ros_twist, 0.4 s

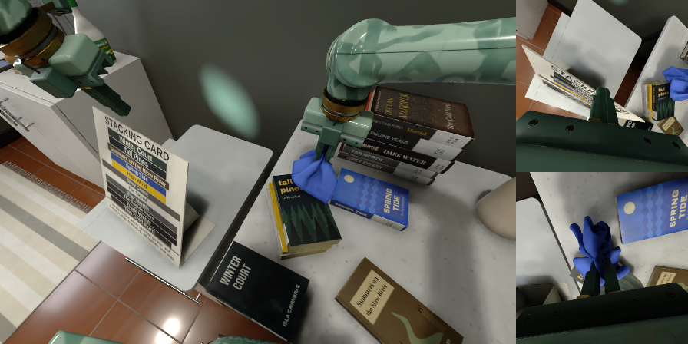R 526 -81 896, 1 0 -100, -29 -96 0, 9. L 491 310 1004, 29 -20 -93, -6 -98 19, 0. Base. Head 9 52. Camera 199 12 1235, 61 9 -78, 15 -99 0

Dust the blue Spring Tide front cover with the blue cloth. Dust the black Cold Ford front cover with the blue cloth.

right_twist: {linear: {x: 0.087, y: -0.177, z: -0.070}, angular: {x: 0.00, y: 0.00, z: 0.00}}
right_gripper: {position: 0.005}
left_twist: {linear: {x: 0.000, y: 0.000, z: 0.000}, angular: {x: 0.00, y: 0.00, z: 0.00}}
left_gripper: {position: 0.000}
cmd_vel: {linear: {x: 0.000, y: 0.000}, angular: {z: 0.000}}
head: {pan: 0.00, tilt: 0.00}
